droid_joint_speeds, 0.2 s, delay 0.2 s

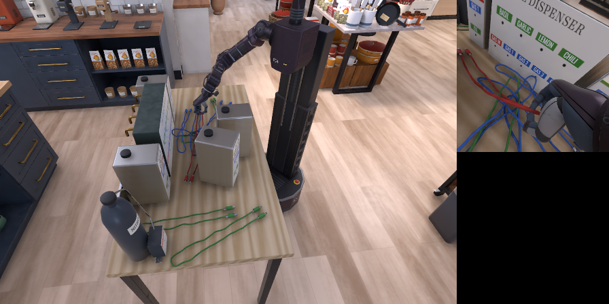R joints 21 46 -36 110 20 -72 74, 499 -218 985, 10 21 -97, 89 -45 -1, 0, tips 14 27 91, 16 41 91, 6 38 53, -9 36 47, -18 35 42. Torso joints 836. Base. Camera 1145 716 1830, -47 -52 -71, -74 68 0

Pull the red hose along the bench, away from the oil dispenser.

[-0.12, 0.53, 0.27, 0.43, 0.47, 0.00, 0.18, 1.00, 0.000, 0.000, 0.000, 0.000, 0.000, 0.000, 0.000, 0.000, 0.000, 0.000, 0.000, 0.000, 0.000, 0.000, 0.000, 0.001, 0.000, 0.000, 0.00]
